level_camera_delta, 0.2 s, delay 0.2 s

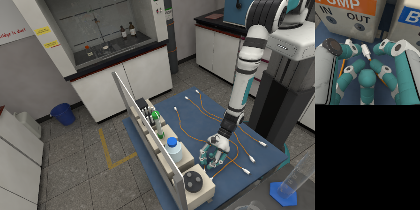R 107 739 378, -58 60 -55, -5 65 76, 25, tips 0 -28 146, 27 -9 147, 7 10 147, 12 -17 93, -11 -4 147. Base. Camera 775, -12 66 75, 98 18 0

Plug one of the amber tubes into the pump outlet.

R486517492500481501501t500500500i500500500m500501500r500500500l500500500 B500500500
